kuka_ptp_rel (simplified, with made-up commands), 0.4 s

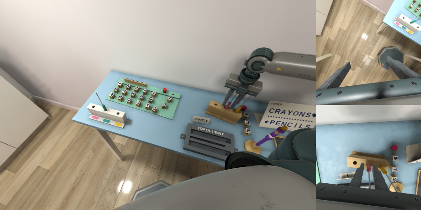R joints 77 92 -90 125 -98 78 -97, 383 -509 95, 0 0 -100, -75 -67 0, 30. L joints 117 76 -84 116 -69 115 -135, 424 457 390, 0 0 -100, 0 -100 0, 128. Torso joints 824. Base. Camera 123 -26 634, 57 -21 -80, -35 -94 0

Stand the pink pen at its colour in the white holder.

R: PTP_REL {A1 -0.01, A2 0.00, A3 0.02, A4 -0.14, A5 0.12, A6 0.09, A7 -0.16}
R: GRIP(7.4)
